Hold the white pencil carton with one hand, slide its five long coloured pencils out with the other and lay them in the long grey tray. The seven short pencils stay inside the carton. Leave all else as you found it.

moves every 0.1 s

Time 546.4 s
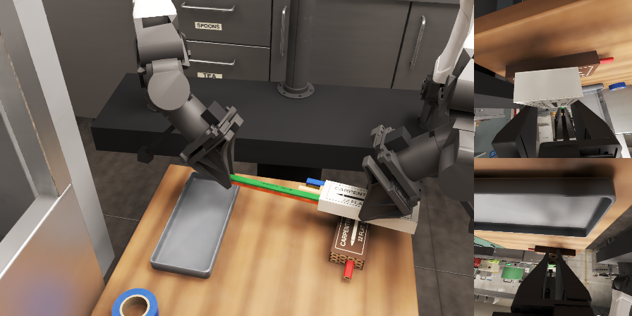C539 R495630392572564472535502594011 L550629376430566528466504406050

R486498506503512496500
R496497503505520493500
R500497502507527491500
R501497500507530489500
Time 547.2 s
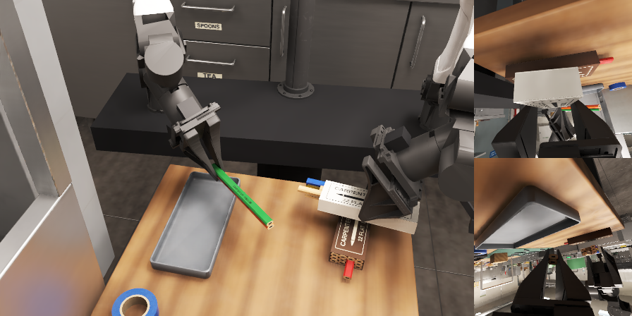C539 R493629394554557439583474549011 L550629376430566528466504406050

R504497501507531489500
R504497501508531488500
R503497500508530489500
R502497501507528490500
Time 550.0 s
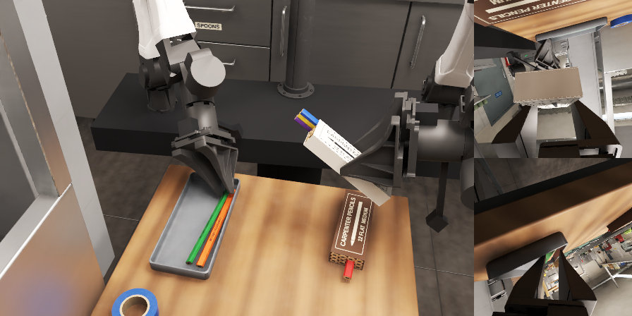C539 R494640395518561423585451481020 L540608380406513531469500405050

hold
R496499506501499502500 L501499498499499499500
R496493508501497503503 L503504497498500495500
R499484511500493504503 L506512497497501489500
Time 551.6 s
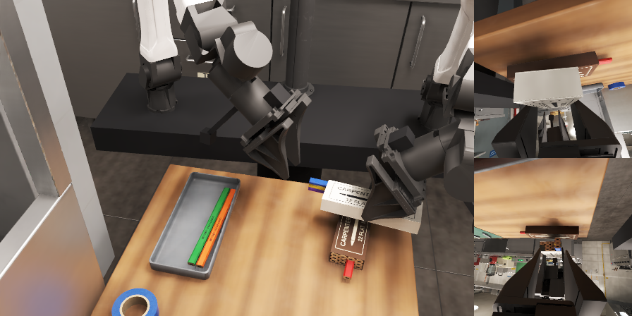C539 R523622391570562466544499590037 L551628376430565528466504406050

R515497498496484505500
R509498499499492502500
R504499500
R502500500500499500500
hold
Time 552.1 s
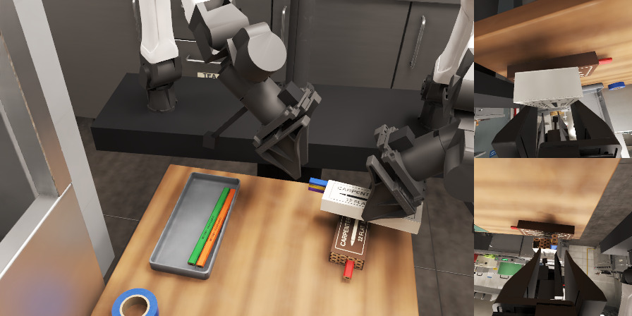C539 R526622391572564472535502594037 L551628376430565528466504406050

R502501500500499500496
R504504499
R507509497500499501491
R511513495
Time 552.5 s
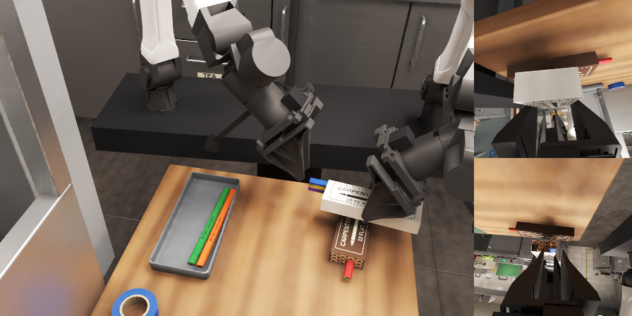C539 R528624390571565473534502594027 L551628376430565528466504406050

R513515493500499500497
R513514493
R512512494500500500497
R512509495
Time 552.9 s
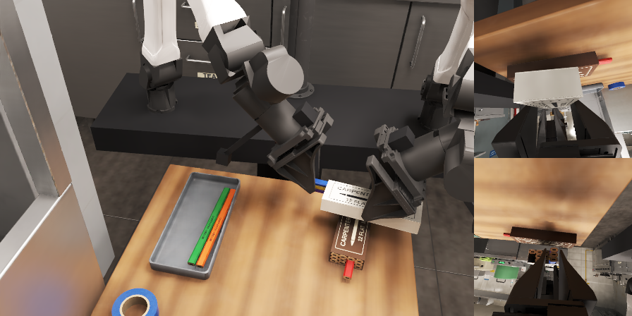C539 R532629388571565473533502594021 L551628376430565528466504406050

R511507496
R507505497
hold
hold
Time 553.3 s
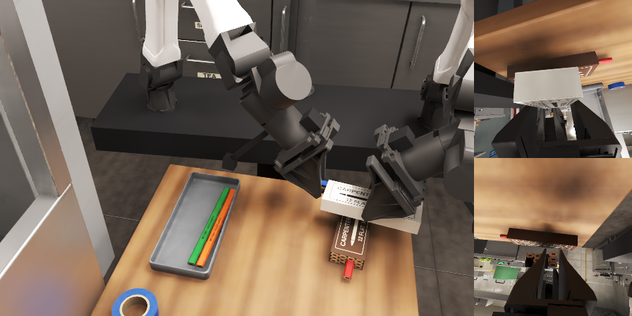C539 R534631387571565473533502594021 L551628376430565528466504406050

R501500499499500500493
hold
hold
hold
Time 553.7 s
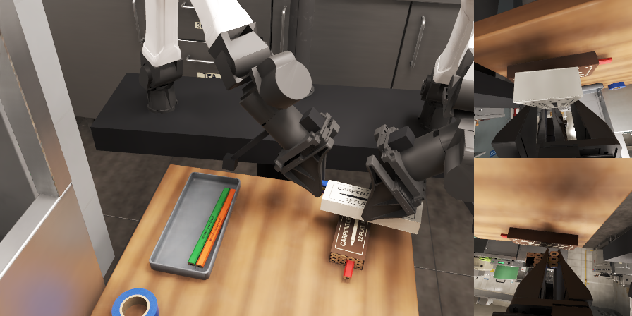C539 R534631387571565473533502594014 L551628376430565528466504406050

R501501500500500500495
hold
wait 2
R497501502
R491501505
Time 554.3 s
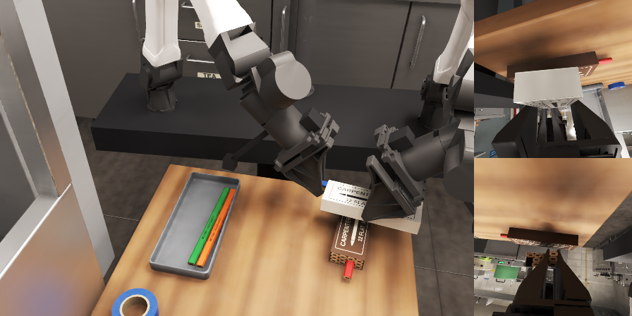C539 R534631387572564472534503594011 L551628376430565528466504406050

R482502511
R473502515501499501500
R467502518 L498499500500500501500
R466502520501499500500
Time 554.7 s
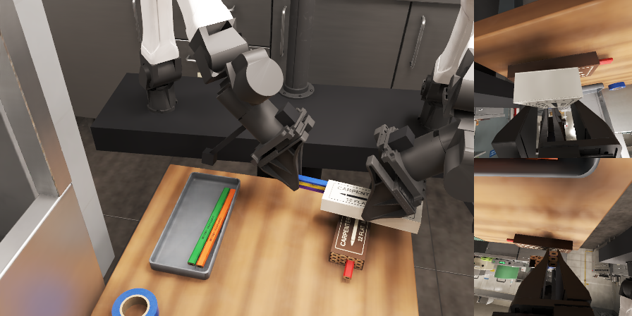C539 R523631392571565472534503594012 L551628376429565528466504406050

R464501521
R462501521
R462501521
R463501521
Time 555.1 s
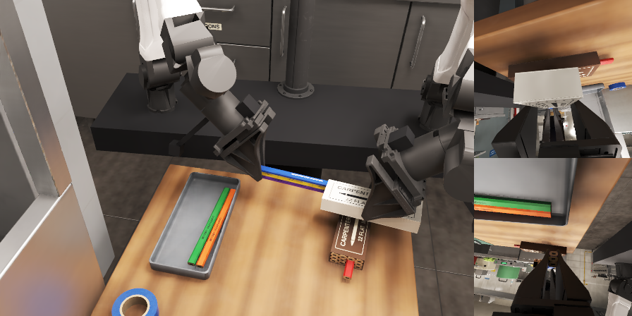C539 R508631398571565472534504594012 L551629377430565528466504406050

R465500519
R466500517502500499500 L497499499499499501500
R474500511503507497500 L495499499499496501500
R482499505505515494500 L493498499500492501500
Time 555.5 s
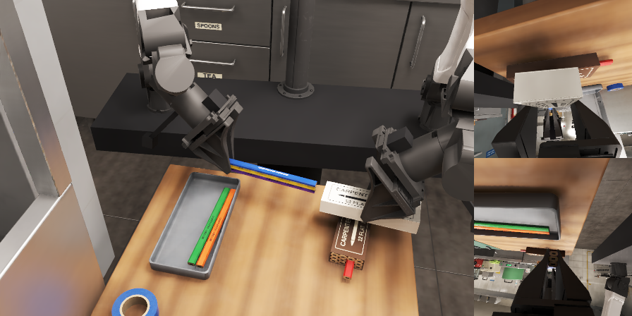C539 R496631403570564469540500592011 L550629377429565526470504405050

R489498500506523492500 L489498500500486500500
R492498495506528491500 L486498500499480500500
R493499494507530490500 L484498501499476499500
R493499493507531489500 L483497500499475499500
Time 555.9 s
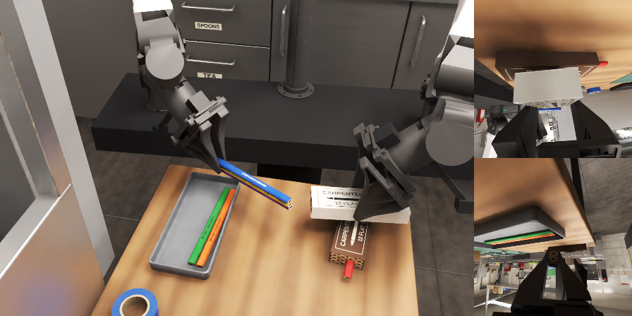C539 R493631402563560451569485570011 L545629377425566505497505400050

R493498493507532490500 L483498499500474499500
R492498492507532490500 L484499499500474499500
R492498493506531490500 L485499499500475499500
R493499494506530490500 L484498500499475499500
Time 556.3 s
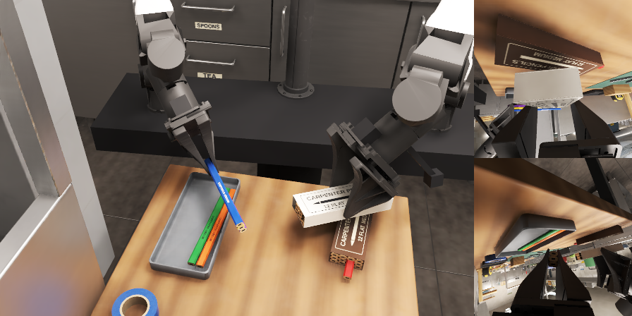C539 R490631399545559433589469532011 L539630377430568480532506405050

R493498495507531490500 L484498500499474499500
R493497494507530490500 L483498500499474499500
R493496495505528491500 L484499500499475499500
R494497496504524492500 L485499500499477499500
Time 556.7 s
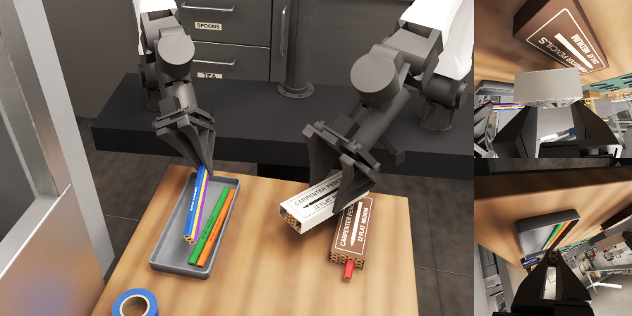C539 R487631398524561425590456493011 L533630377442570458562504422050

R496497497503517494500 L488499500499482499500
R498498497502511496500 L491499499499487500500
L494497498
hold
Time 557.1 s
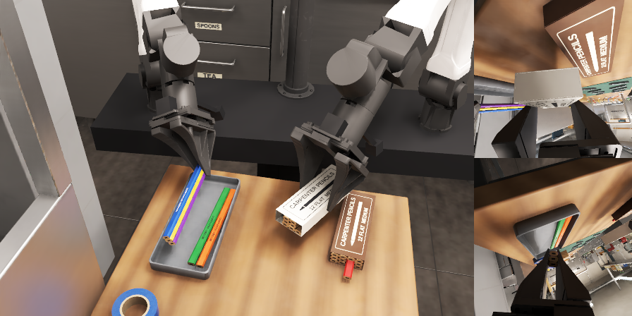C539 R486631398517563424586453479011 L531631378450571450573503432050

L496496497498499501500
hold
hold
R501502498 L494496497499496501500
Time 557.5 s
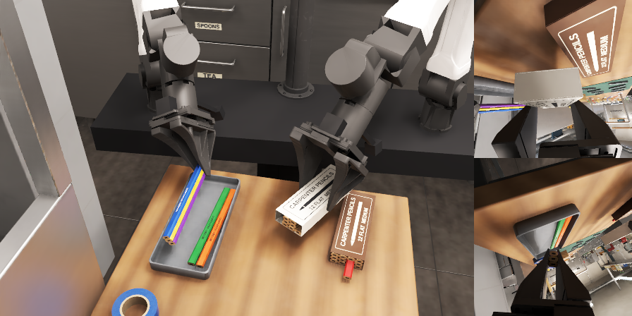C539 R486631398517563424586453480011 L531631378451571449574503433050

R501507498499500499500 L492497498499491501500
R501512498 L488498498499484500500
R501516499499500499500 L486500499499478500500
R501516499 L484502499499475500500
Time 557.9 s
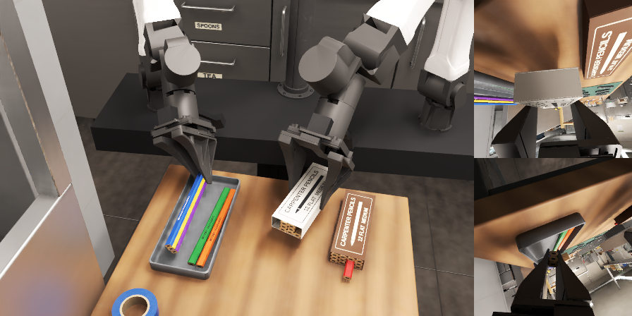C539 R486636397517562424585452480011 L528632378463571441586502448050

R501514500 L485503500499475499500
R500511498 L488502500499480499500
R500509498499501499509 L491500500499486500500
L495499499500492501500
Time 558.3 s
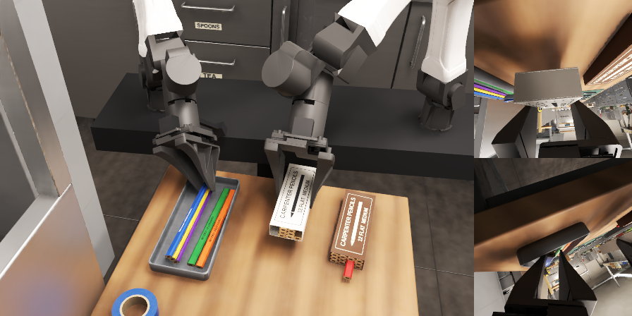C539 R486640396518560422584450481020 L524633378482572432597500475050

hold
hold
hold
hold
R498501506502500502500 L497501499
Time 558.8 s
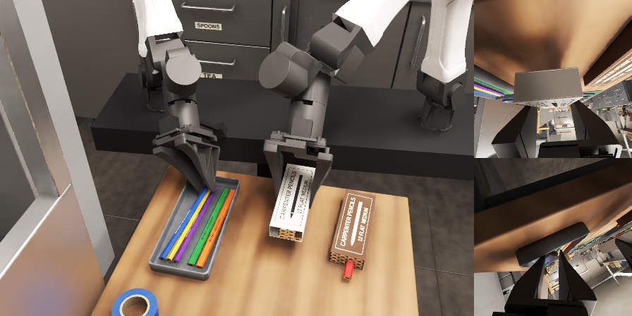C539 R486640396518560422584450481020 L524634378483572433597501476050

R498495508502499504500 L497504498
R497485510502499506500 L497509498
R497476509501499508509 L497514500498500500500
R496470508500498514500 L498517499
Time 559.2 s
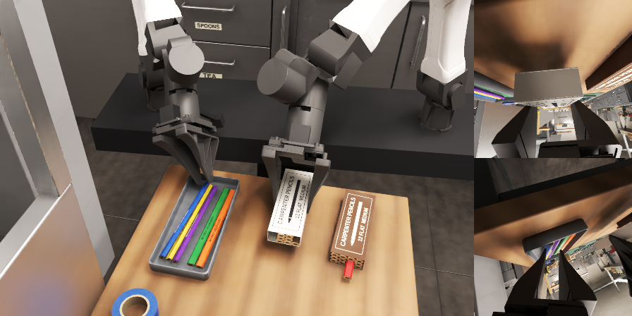C539 R485635400514563424588457480025 L523637378483572432597500476050

R494469508501497522513 L498516498
R493469508501496526500 L498513498
R493470508501496526500 L498509499
R495476506501496521500 L499507499
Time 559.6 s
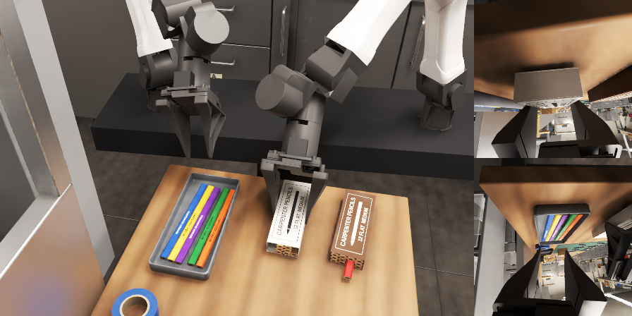C539 R483624403497566425598487484038 L523643378484571432597500477050

R497484504501497514500 L498505500499500501522
R498492502500499507500 L499503498
R500497501500500503503
hold
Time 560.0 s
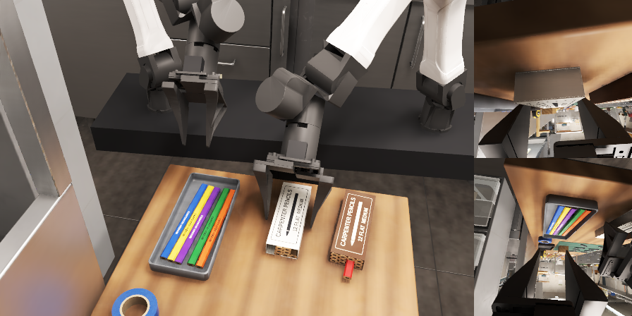C539 R482620404490566425599500487041 L523644378483571431597501477072

L500502501
hold
hold
L502496502
L503488505
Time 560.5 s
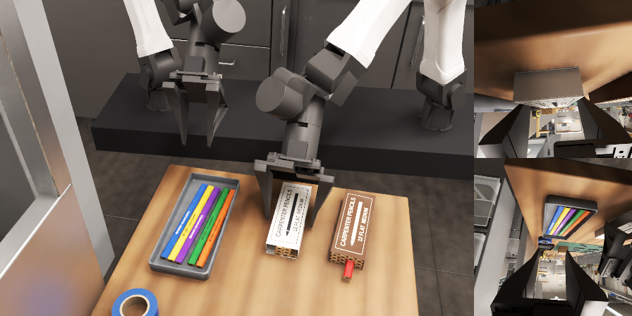C539 R482620404490566425599500487041 L523643378483571432597501476072

L507476510
L510466515500500500500
L514460520
L518462522
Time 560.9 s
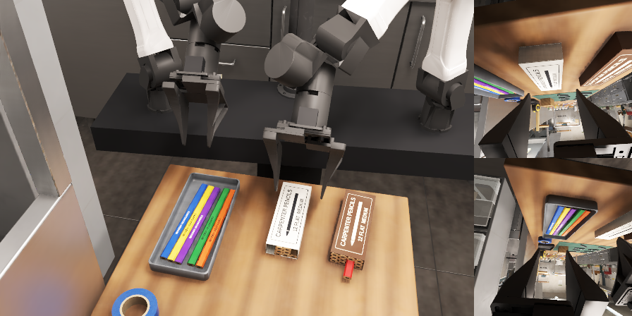C539 R482620404490566425599500487041 L527630384483571432597501476072

L516471519
L512481514
L507491508
hold
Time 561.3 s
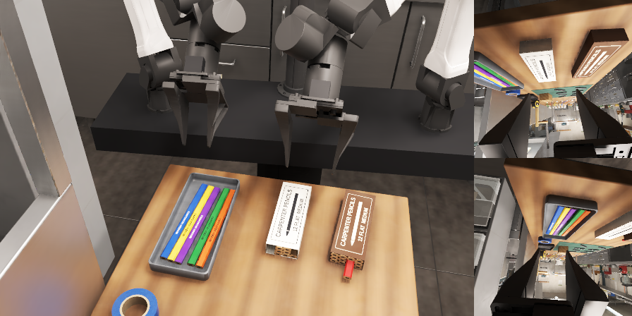C539 R482620404490566425599500487041 L531624389483571432597500476072

hold
hold
hold
hold
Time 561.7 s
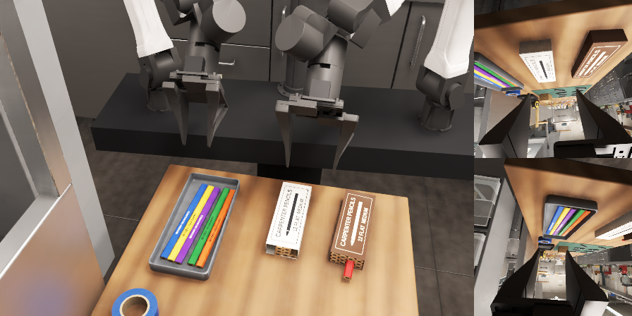C539 R482620404490566425599500487041 L531624389483571432597500476072

hold
hold
hold
hold
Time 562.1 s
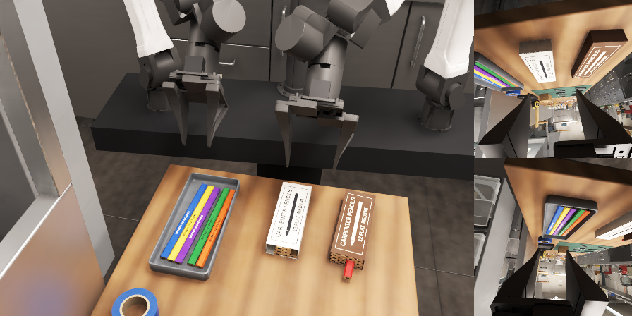C539 R482620404490566425599500487041 L531624389483571432597500476072

done
